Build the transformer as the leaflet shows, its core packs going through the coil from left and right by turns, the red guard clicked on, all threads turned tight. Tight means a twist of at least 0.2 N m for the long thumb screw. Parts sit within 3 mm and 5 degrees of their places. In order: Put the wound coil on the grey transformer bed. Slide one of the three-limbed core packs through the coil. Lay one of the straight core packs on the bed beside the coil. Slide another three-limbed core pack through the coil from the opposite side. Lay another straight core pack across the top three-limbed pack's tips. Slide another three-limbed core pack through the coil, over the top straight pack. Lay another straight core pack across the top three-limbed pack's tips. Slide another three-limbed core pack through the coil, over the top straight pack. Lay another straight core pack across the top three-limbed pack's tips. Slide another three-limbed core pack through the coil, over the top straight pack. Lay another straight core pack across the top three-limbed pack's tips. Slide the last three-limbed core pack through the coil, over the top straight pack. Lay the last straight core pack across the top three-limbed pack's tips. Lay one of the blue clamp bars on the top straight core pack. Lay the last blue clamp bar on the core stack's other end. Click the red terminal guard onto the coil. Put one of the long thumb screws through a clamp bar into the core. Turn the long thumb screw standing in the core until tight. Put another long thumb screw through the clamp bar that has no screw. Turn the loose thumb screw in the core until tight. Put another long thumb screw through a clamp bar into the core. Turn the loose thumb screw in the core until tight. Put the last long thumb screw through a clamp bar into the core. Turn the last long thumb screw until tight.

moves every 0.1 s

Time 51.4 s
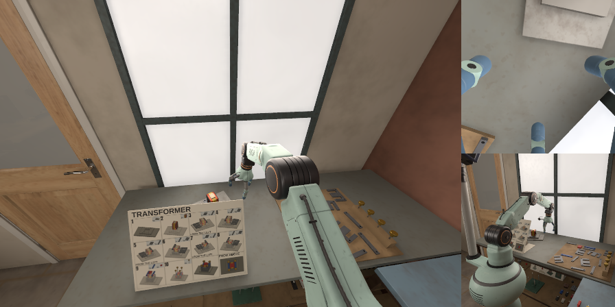C532 R516653407487599502486496599108t500438647i554531647m446531647e540561325

R553506514502530498500
R553507514502530498500
R553506514503530499500
R554506514503529500500
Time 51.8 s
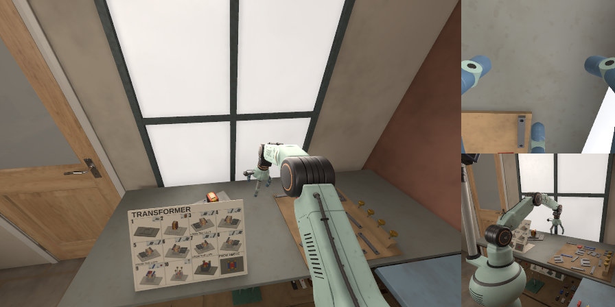C532 R540656414491599510532493595108t500438647i554531647m446531647e550562326

R554506513503527501500
R551507513503524501500
R548506513503522501500
R542505512503517501500
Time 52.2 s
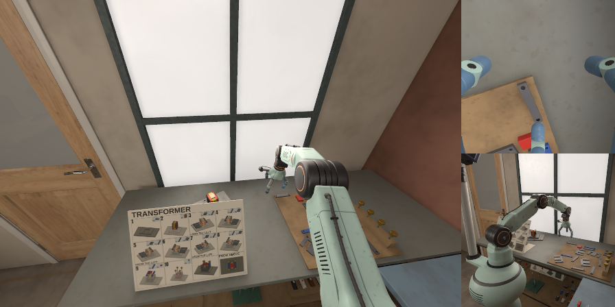C532 R563658420494598517565491575108t500438647i554531647m446531647e560567328

R535505509502513500500
R527503507502509500500
R518502505501506500500
R509501502
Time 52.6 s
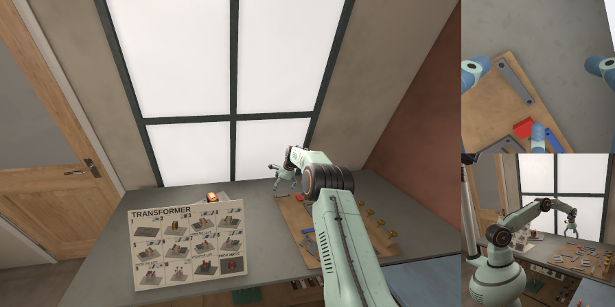C532 R575659424496598520575490565108t500438647i554531647m446531647e566572329

hold
hold
hold
R501506500501500500500
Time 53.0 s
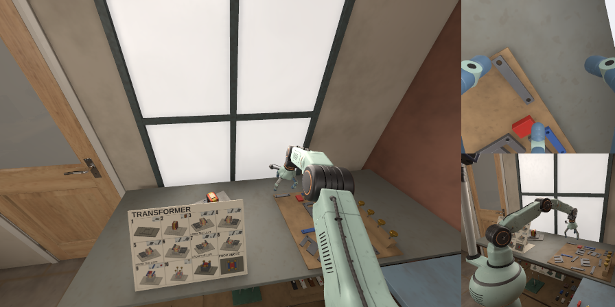C532 R576660424496598520576490564108t500438647i554531647m446531647e566572329

R502513500
R502518500
R501520500501499500500
R500518500
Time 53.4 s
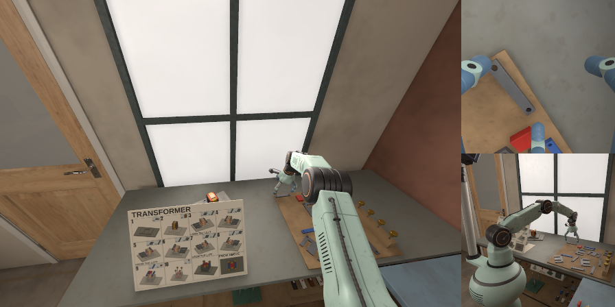C532 R577668424496598521576489565108t500438647i554531647m446531647e567575330

R500515500500500500500
R500511500
R500508500t500506500i495497500m505497500
R500504500t500512500i490494500m510494500
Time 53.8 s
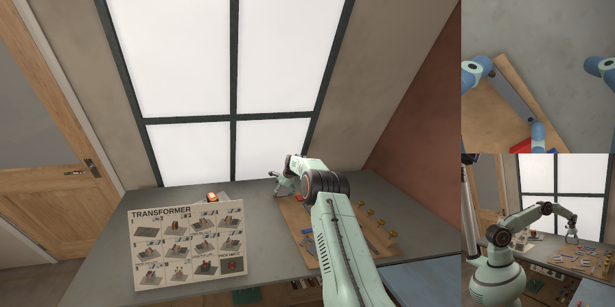C532 R577672424496598521576489564104t500439647i551530647m448530647e567578331

R500502500i490494500m510494500
Rt500497500i490494500m499500500
R500502500i490494500
Rt500496500i499499500m502498500
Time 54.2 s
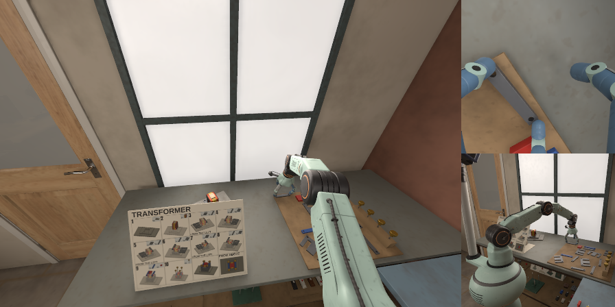C532 R577672424496598521576489564092t500442647i540523647m450529647e567578331

R500503500t500507500i494496499m512493500
R500501500t500517499i487492497m521487498
Rt500521499i480489495m525484496
R500502501
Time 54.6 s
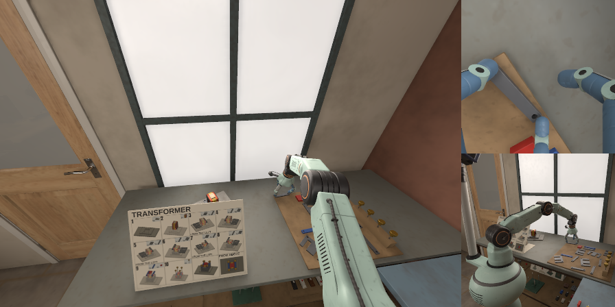C532 R577672424496598521576490564074t500445646i525514643m460531646e567578331

Ri492496498m519483496
Ri498499500
hold
hold
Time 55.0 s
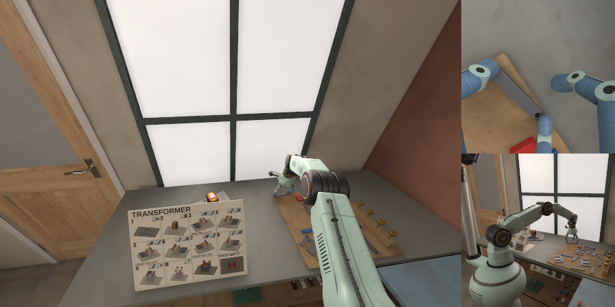C532 R577672424495598521576490564069t500445646i521512643m463533646e567578331

R500496500
R499490500
R494482500500501499500
R487478498500503500500
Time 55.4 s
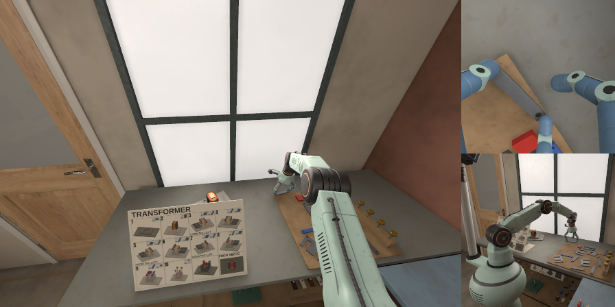C532 R575668424496598521576490564069t500445647i521512643m463533646e566575330

R475479495500508500500
R463485493499513500500
R454491492498518500500
R449495491498521500500
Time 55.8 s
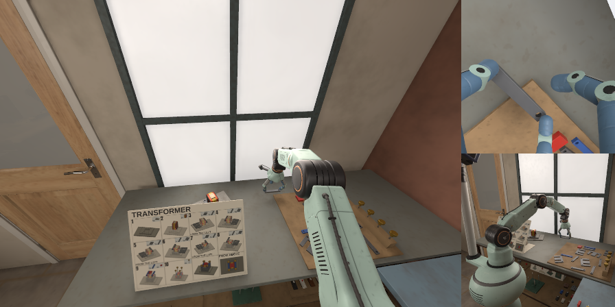C532 R561661421500598520587490549069t500445647i521512643m463533646e557566328

R447497490498524500500
R446498490499526500500
R446498490499526499500
R447498490499527499500
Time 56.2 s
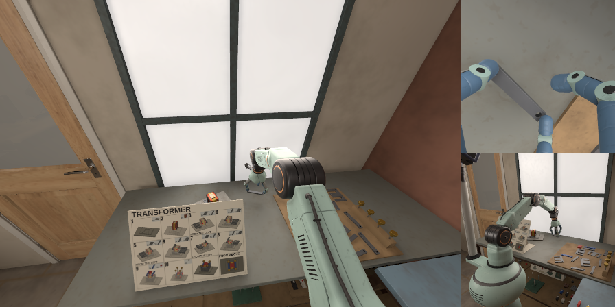C532 R534660415508598516599490508069t500445647i521512643m464533646e543563326

R446498490501528499500
R447499490501527499500
R447499490502526499500
R448499491502524499500
